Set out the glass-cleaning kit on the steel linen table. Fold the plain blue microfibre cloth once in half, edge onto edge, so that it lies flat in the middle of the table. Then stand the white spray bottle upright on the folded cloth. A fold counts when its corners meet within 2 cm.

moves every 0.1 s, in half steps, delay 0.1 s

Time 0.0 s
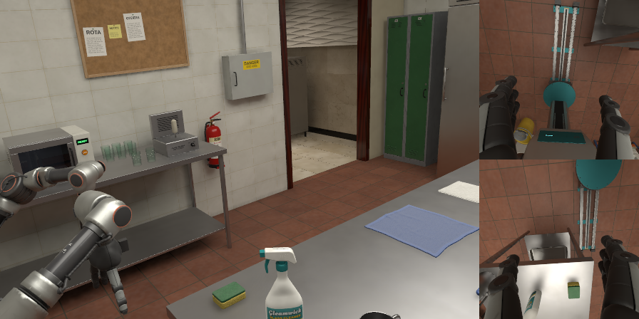C517 R408646463500600500443500582126t500425645i523574647m500574647r477574647e372627399 L357660567500600500557500418126t500576645i523426647m500426647r477426647e281618597

hold
R500498500 L500498500
R500492500e500492500 L500492500e500492500
R500484500e500484500 L500486500e500484500
R500478500e500476500 L500478500e500476500
R500472500e500470500 L500470500e500470500
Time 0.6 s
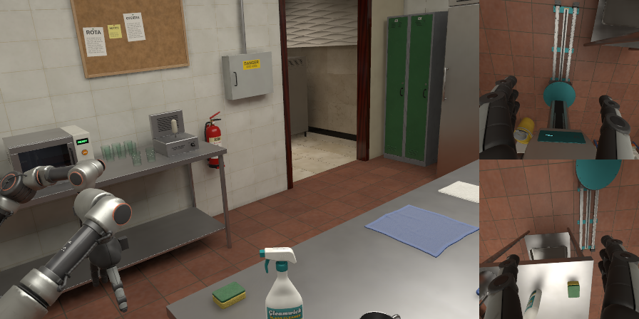C517 R408645463500600500443500582126t500425645i523574647m500574647r477574647e372625399 L357659567500600500557500418126t500576645i523426647m500426647r477426647e281617597

R500464500e500464500 L500464500e500464500
R498458499e500460500 L500458500e500460500
R498452499e499456502 L500452500e501458498
R500450500e500456504 L500452500e501458498
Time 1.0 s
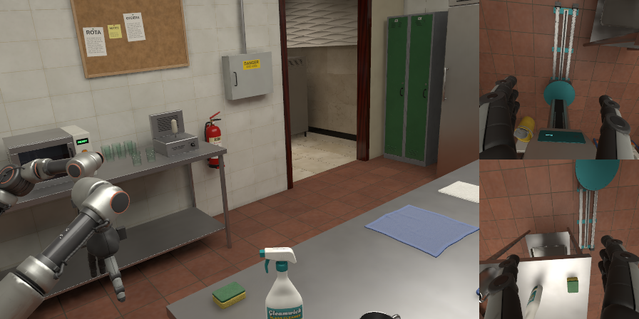C517 R408636463500600500443500582126t500425645i523574647m500574647r477574647e372617399 L357651567500600500557500418126t500576645i523426647m500426647r477426647e281609597

R500454500e501458503 L500456500e501458498
R502460501e500458500 L500460500e500458500
R500458500e500458500 L500458500e500458500
R500458500e499458502 L500456500e500458500
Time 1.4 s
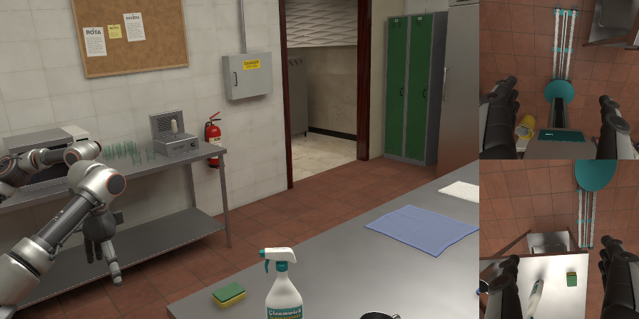C517 R408626463500600500443500582126t500425645i523574647m500574647r477574647e372608399 L357640567500600500557500418126t500576645i523426647m500426647r477426647e281600597

R500462500e500460500 L500460500e500460500
R500460500e500460500 L500462500e500460500
R500460500e500460500 L500462500e500460500
R500462500e500460500 L500462500e499460502
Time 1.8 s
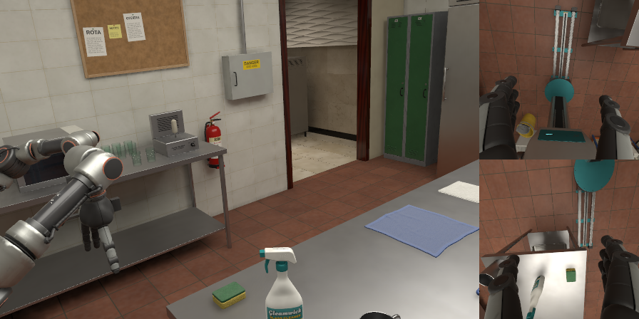C517 R408617463500600500443500582126t500425645i523574647m500574647r477574647e372599399 L357631567500600500557500418126t500576645i523426647m500426647r477426647e281591597

R500460500e500460500 L500460500e500460500
R500460500e500460500 L500460500e500460500
R500462500e500460500 L500460500e500460500
R500462500e500460500 L500462500e499460502
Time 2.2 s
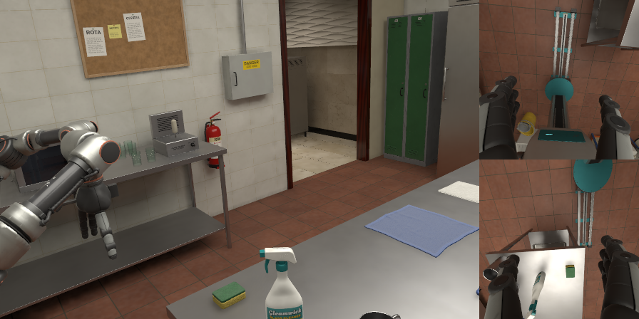C517 R408608463500600500443500582126t500425645i523574647m500574647r477574647e372590399 L357622567500600500557500418126t500576645i523426647m500426647r477426647e281582597

R500458500e500460500 L500460500e500460500
R500458500e500460500 L500460500e500460500
R500462500e500460500 L500460500e500460500
R500460500e500460500 L500458500e500460500
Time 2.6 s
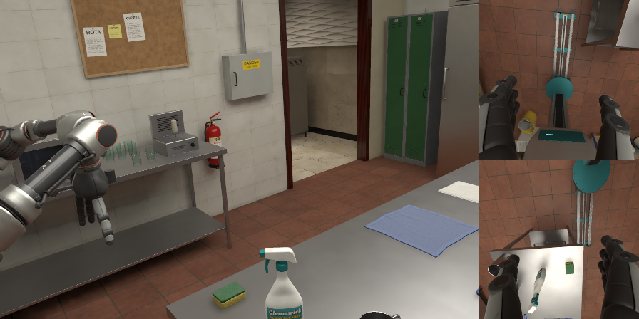C517 R408599463500600500443500582126t500425645i523574647m500574647r477574647e372581399 L357614567500600500557500418126t500576645i523426647m500426647r477426647e281573597

R500460500e500460500 L500460500e500460500
R500462500e500460500 L500462500e500460500
R500460500e500460500 L500460500e500460500
R500458500e502460501 L500458500e500460500
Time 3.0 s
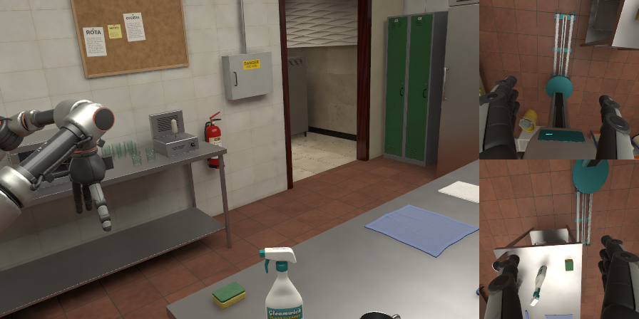C517 R408591463500600500443500582126t500425645i523574647m500574647r477574647e372572399 L357605567500600500557500418126t500576645i523426647m500426647r477426647e281564597

R500458500e500460500 L500460500e500460500
R500460500e500460500 L500462500e500460500
R500462500e500460500 L500462500e500460500
R500462500e500460500 L500460500e500460500
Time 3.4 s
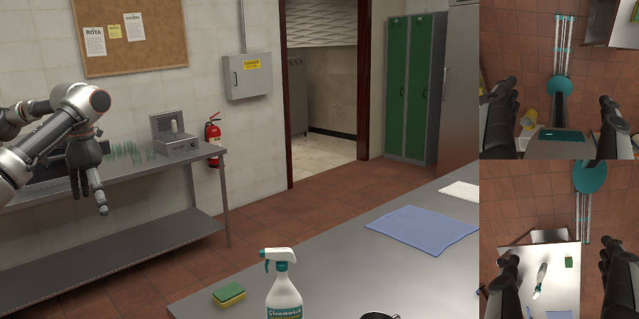C517 R408581463500600500443500582126t500425645i523574647m500574647r477574647e372563399 L357596567500600500557500418126t500576645i523426647m500426647r477426647e281555597

R500460500e500460500 L500460500e500460500
R500460500e500460500 L500460500e500460500
R500462500e500460500 L500462500e500460500
R500460500e500460500 L500460500e500460500
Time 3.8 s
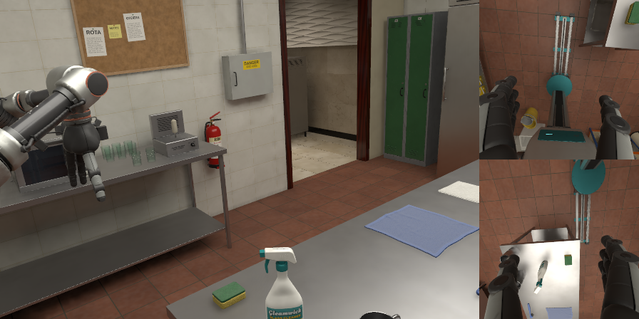C517 R408573463500600500443500582126t500425645i523574647m500574647r477574647e372554399 L357587567500600500557500418126t500576645i523426647m500426647r477426647e281546597

R500462500e500460500 L500462500e499460502
R500466500e501462498 L500466500e501462503
R500474500e503468495 L500474500e500466504
R500482500e502478496 L500482500e501476503
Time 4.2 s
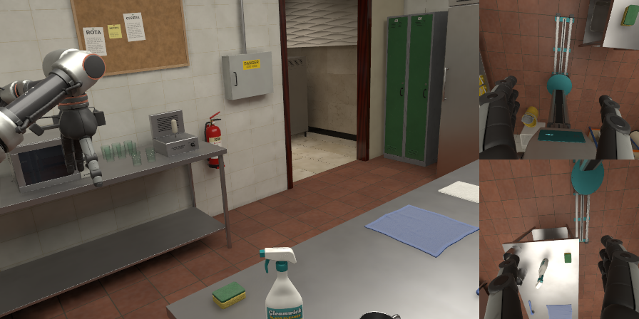C517 R408565463500600500443500582126t500425645i523574647m500574647r477574647e372546399 L357579567500600500557500418126t500576645i523426647m500426647r477426647e281538597

R500490500e500488500 L500490500e500488500
hold
hold
hold
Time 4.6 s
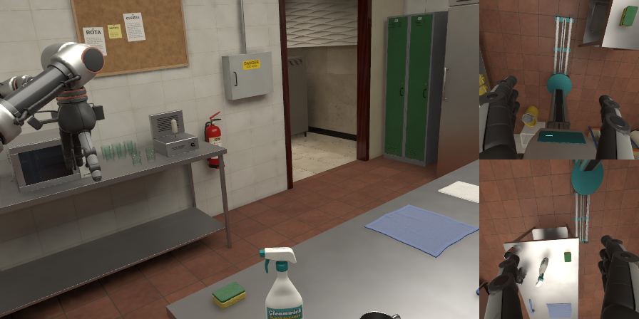C517 R408562463500600500443500582126t500425645i523574647m500574647r477574647e372543398 L357576567500600500557500418126t500576645i523426647m500426647r477426647e281534597

L500498500 B501500499
R500498500 B505500496
B509500492
B513500488
